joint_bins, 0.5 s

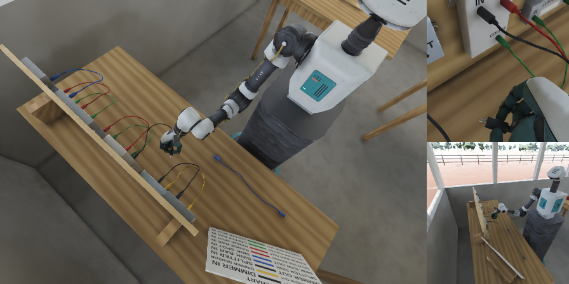R joints 19 8 96 -2 -86 71, 537 -295 114, 24 41 -88, 47 -84 -26, 3, tips 17 34 106, 19 58 108, 7 45 63, -10 42 56, -22 41 51. Torso joints 427. Base. Camera 705 -25 1009, -35 -18 -92, -66 75 11

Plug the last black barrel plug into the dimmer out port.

167 105 79 89 114 192 0 128 128 128 128 128 128 128 128 128 128 128 128 128 128 128 128 128 128 128
